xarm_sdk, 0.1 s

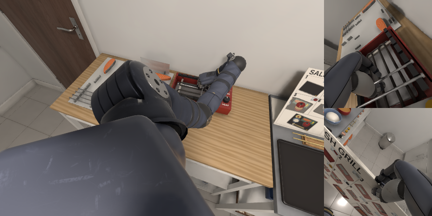R 417 -375 384, -16 14 -98, 73 -65 -21, 0, tips 15 39 124, 21 54 125, 4 50 126, -12 46 121, -27 50 109. L 455 523 81, -1 -1 -100, 84 -54 0, 4, tips 15 -33 124, 16 -61 126, 7 -43 68, -10 -40 62, -22 -40 56. Base. Head 73 56. Camera 72 67 696, 17 53 -83, 95 -30 0
right.set_servo_cartesian([416.7, -375.1, 383.8, -168.0, 0.2, 48.1])
right.set_gripper_position(0)
right.move_thumb(14.9, 38.8, 124.4)
right.move_index(20.7, 53.7, 125.0)
right.move_middle(3.8, 49.7, 126.1)
right.move_ring(-12.2, 46.0, 121.3)
right.move_little(-27.5, 49.6, 108.7)
left.set_servo_cartesian([454.8, 523.3, 81.1, 179.9, 0.9, 57.0])
left.set_gripper_position(36)
left.move_thumb(15.1, -33.1, 124.3)
left.move_index(15.7, -60.9, 125.6)
left.move_middle(6.8, -43.3, 68.4)
left.move_ring(-9.6, -40.1, 61.6)
left.move_little(-21.6, -39.9, 55.9)
base.move(0.0, 0.0, 0.0)
head.move(72.5, 56.0)

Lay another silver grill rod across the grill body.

right.set_servo_cartesian([416.5, -374.9, 384.8, -168.0, 0.2, 48.1])
right.move_thumb(14.7, 54.5, 118.5)
right.move_index(20.3, 44.9, 121.4)
right.move_middle(4.1, 45.1, 123.9)
right.move_ring(-12.0, 44.6, 120.8)
right.move_little(-27.5, 49.5, 108.6)
left.set_servo_cartesian([454.5, 523.5, 81.1, 180.0, 0.9, 56.9])
left.set_gripper_position(34)
left.move_thumb(15.1, -32.4, 124.3)
left.move_index(15.2, -60.4, 125.6)
left.move_middle(6.7, -42.9, 70.3)
left.move_ring(-9.7, -39.4, 63.3)
left.move_little(-21.5, -40.2, 57.1)
base.move(0.0, 0.2, 0.0)
